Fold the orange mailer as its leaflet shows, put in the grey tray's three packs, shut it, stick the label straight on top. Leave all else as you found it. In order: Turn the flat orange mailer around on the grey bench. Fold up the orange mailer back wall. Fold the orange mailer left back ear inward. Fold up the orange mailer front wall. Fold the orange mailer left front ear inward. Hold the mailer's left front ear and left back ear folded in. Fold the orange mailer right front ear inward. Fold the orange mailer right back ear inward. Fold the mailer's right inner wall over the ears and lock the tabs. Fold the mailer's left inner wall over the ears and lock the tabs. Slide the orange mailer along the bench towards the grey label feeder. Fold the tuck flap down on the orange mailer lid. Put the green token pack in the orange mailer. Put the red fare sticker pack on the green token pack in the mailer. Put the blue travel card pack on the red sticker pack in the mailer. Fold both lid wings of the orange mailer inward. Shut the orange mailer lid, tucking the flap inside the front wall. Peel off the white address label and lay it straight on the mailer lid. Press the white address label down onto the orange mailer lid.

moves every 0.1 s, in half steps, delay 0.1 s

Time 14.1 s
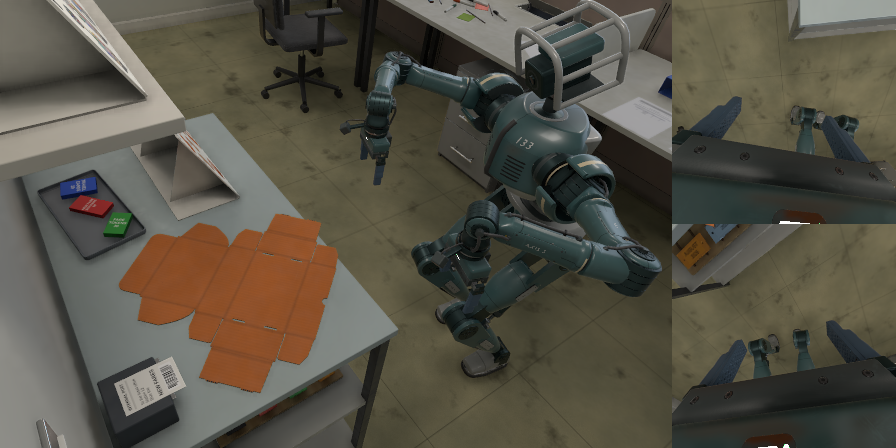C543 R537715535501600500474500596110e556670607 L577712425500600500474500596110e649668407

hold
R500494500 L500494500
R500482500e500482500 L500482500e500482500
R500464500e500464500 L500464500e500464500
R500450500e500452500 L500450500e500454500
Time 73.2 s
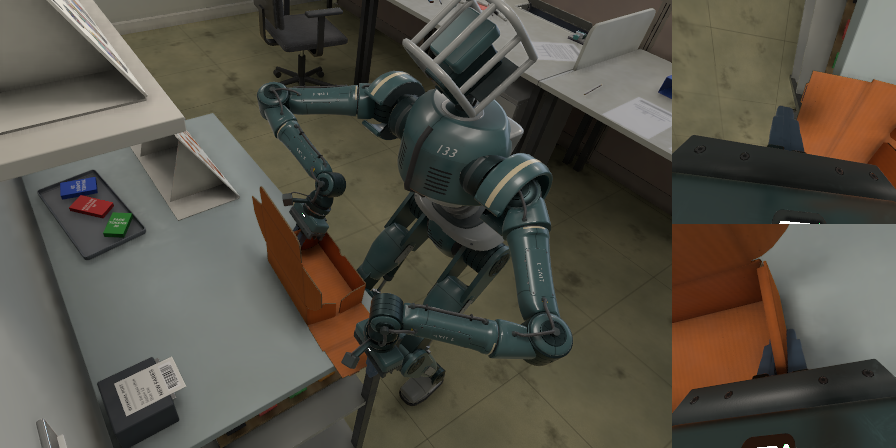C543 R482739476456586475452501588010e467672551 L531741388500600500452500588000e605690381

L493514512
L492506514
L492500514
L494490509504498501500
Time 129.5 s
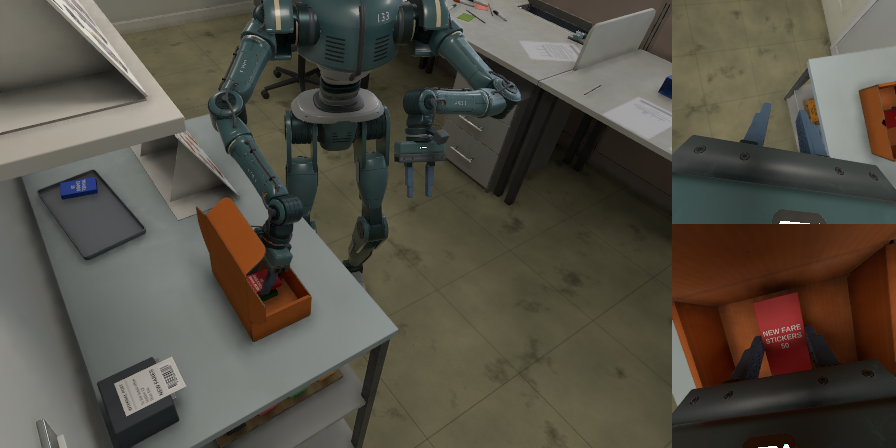C543 R465733442471594482447500585055e443658513 L560687475509585448401500483035e617656543

R497520500
hold
R500500500
hold
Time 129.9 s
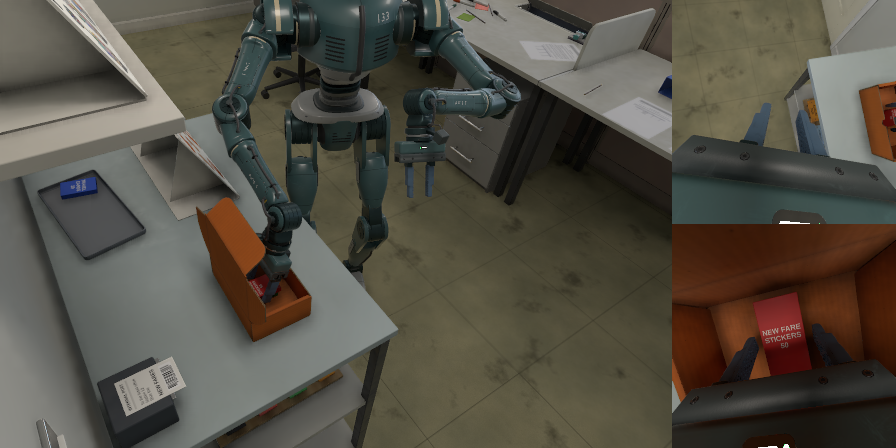C543 R465736442471594482447500585074e445660513 L560687475509585448401500483035e617656543

hold
R504478502500500500504
R508452506
R510424510
R508414519e460458499
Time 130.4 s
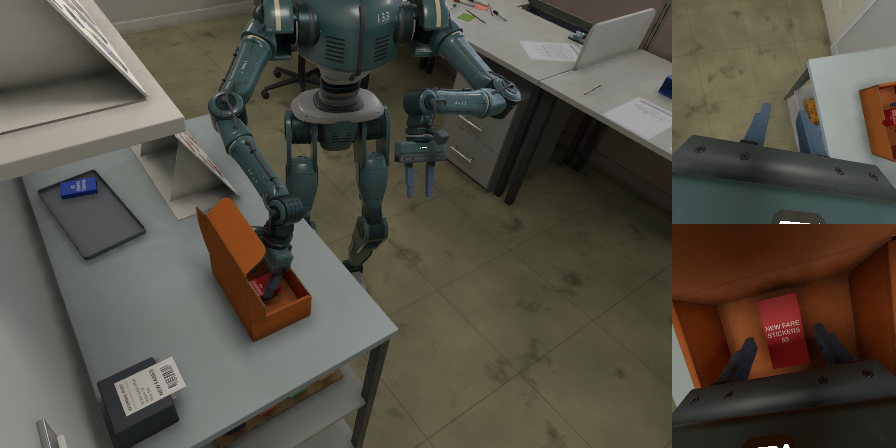C543 R466730442471594482447500585078e443658513 L560687475509585448401500483035e617656543

R498406535e444454507
R483408555e429458517
R468418571e418462529
R457430580
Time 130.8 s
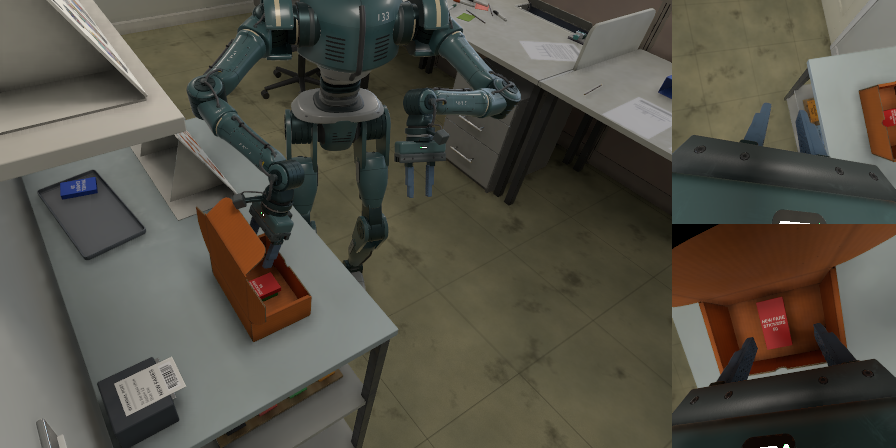C543 R465711451471594481447501585078e431650515 L560687475509585448401500483035e617656543

R448438582
R440444581
R425454572
R411464565
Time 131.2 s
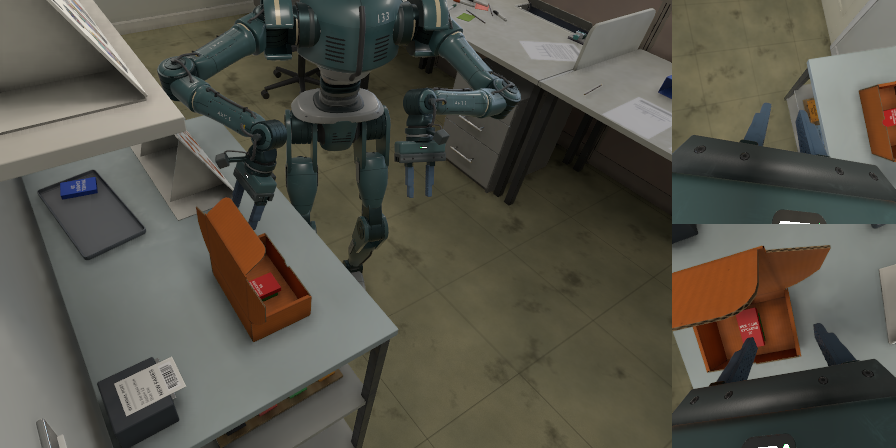C543 R453698467471594481446501584078e413644525 L560687475509585448401500483035e617656543

R401474553502502499500
R395480545502504499500
R392484542502506499500
R391484541503506500500
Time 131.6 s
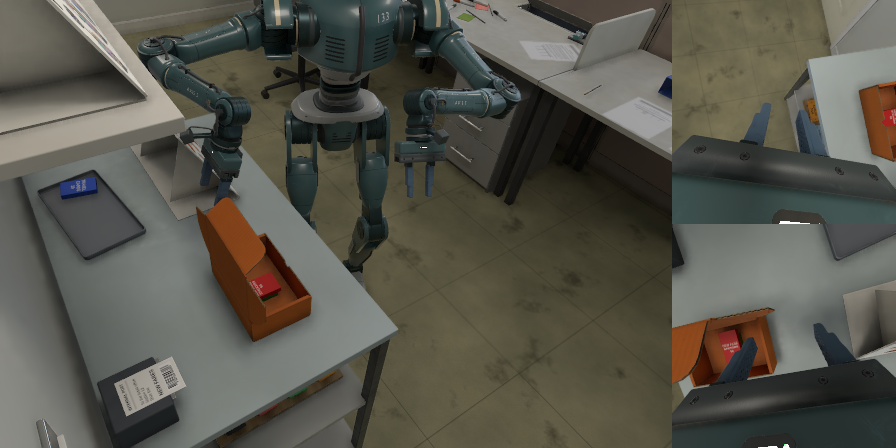C543 R433692478472594482448501585078e398639541 L560687475509585448401500483035e617656543

R392484542502506499500
R394482541502506499500
R394482541502506499500
R393484539502506499500
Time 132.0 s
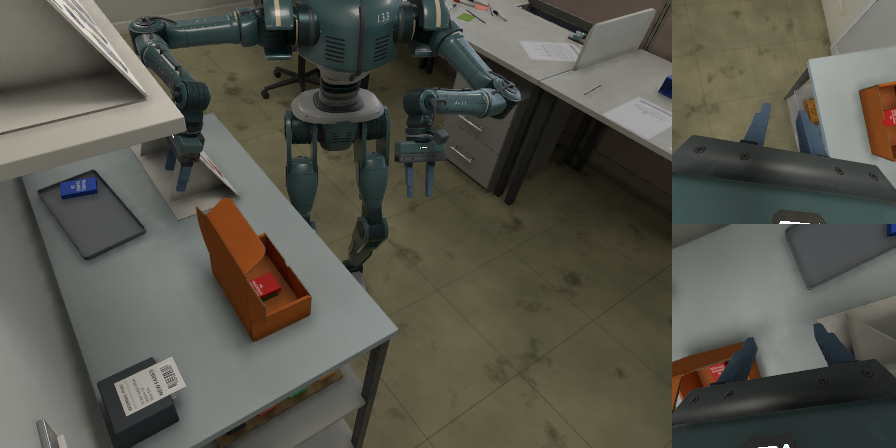C543 R410689486472595484451501587078e389635559 L560687475509585448401500483035e617656543

R391486541502506499500
R392488542502506499500
R395500545502506499500e491490562
R397514548502506499500
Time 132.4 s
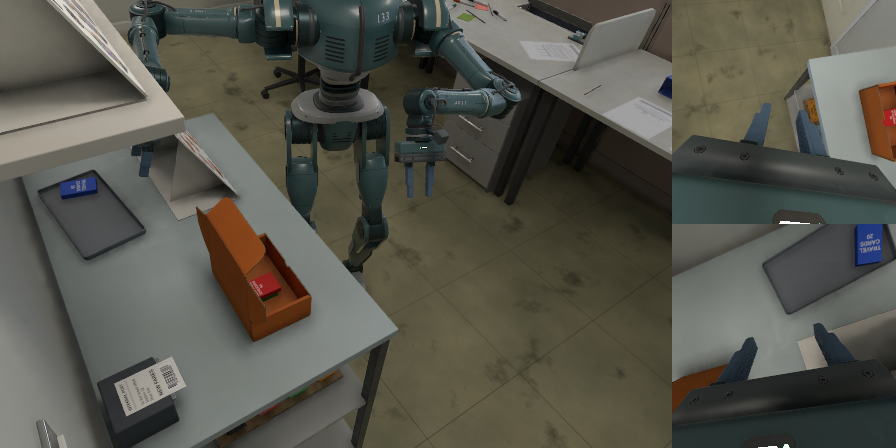C543 R388686495472595486455500589078e386631574 L560687475509585448401500483035e617656543

R403532549500506497500
R408548552502506499500
R413556551502506499500
R416558552502506499500
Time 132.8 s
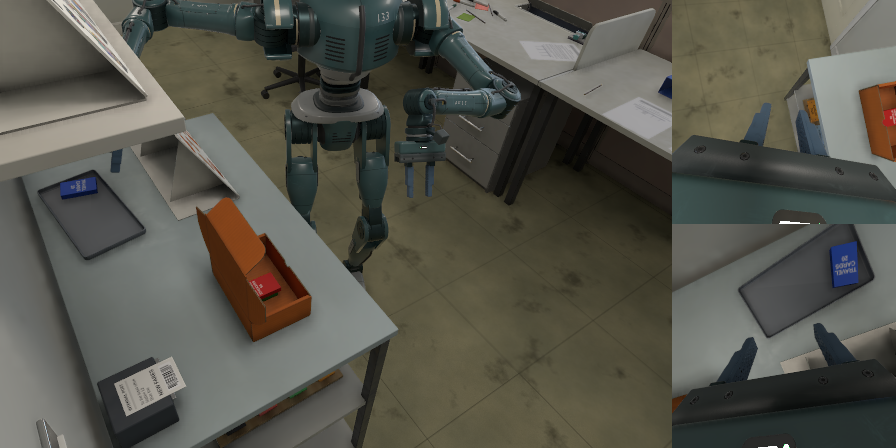C543 R368693505473596488459500591078e385629586 L560687475509585448401500483035e617656543

R414558553502506499500
R414558553500506500500
R416558552500506500500
R416558552502506499500
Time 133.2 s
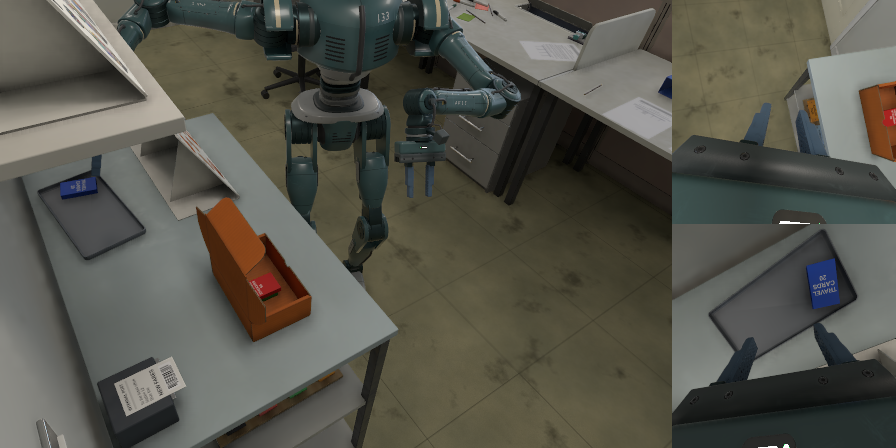C543 R350706516474596490463500593078e385627590 L560687475509585448401500483035e617656543

R416558552
R419560549500502500500
R432564540
R450564531
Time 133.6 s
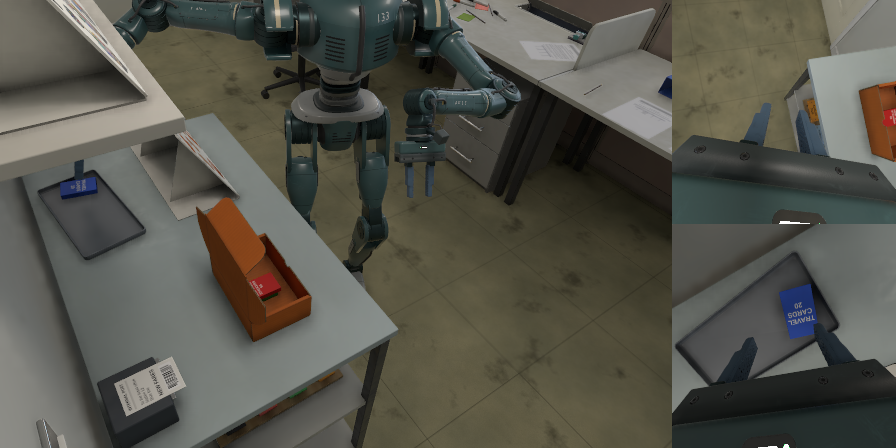C543 R332718526474596491465500594078e385629587 L560687475509585448401500483035e617656543

R473562514500500500500
R489554506
R498534501
hold
